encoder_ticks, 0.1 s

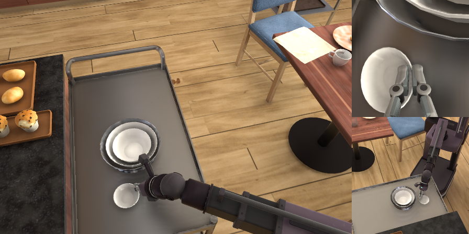R joints -11 69 64 -3 -45 -145, 790 134 885, 70 10 -70, -24 -89 -37, 3. Torso joints 522. Camera 491 375 1757, 30 -51 -80, -86 -51 0
1926,69,64,2018,1540,402,3,522

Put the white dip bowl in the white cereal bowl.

1926,69,64,2016,1539,403,0,522
